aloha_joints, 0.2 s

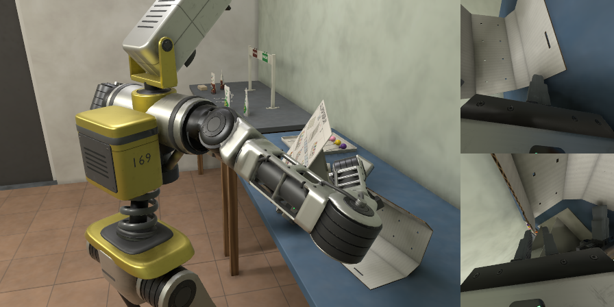R joints -40 71 24 128 -132 29 -41, 434 -328 149, 81 26 -53, -59 27 -76, 22. L joints 61 -9 -104 70 -154 20 -44, 390 -279 15, 27 -80 -53, -17 51 -85, 0. Torso joints 414. Base. Camera -472 -721 610, 68 64 -36, 68 -73 -2
[1.058, -0.152, -1.821, 1.224, -2.696, 0.348, -0.772, 0.00, -0.698, 1.245, 0.415, 2.238, -2.298, 0.509, -0.714, 0.20, 0.414, 0.000, 0.000, 0.000]

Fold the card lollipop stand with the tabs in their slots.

[1.060, -0.168, -1.848, 1.191, -2.669, 0.350, -0.777, 0.00, -0.771, 1.288, 0.599, 2.247, -2.081, 0.617, -0.778, 0.55, 0.413, 0.000, 0.000, 0.000]
